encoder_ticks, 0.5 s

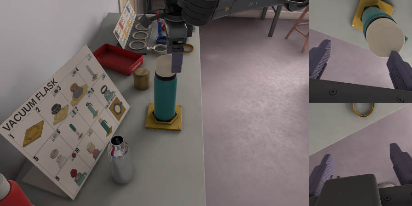R joints -23 1 1 118 16 -95 17, 296 -276 252, 1 0 -100, -54 -84 0, 94. L joints 25 -8 15 72 -69 -105 -126, 531 194 300, 0 0 -100, -8 -100 0, 94. Torso joints 742. Base. Camera 700 839 738, -12 -72 -68, -99 17 0
1783,2060,2057,3393,2226,970,2242,94,2336,1954,2223,2872,1258,854,612,94,742,0,0,2048

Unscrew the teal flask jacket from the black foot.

1783,2060,2057,3392,2226,970,2243,94,2427,1990,2072,2711,1187,957,274,94,742,0,0,2048
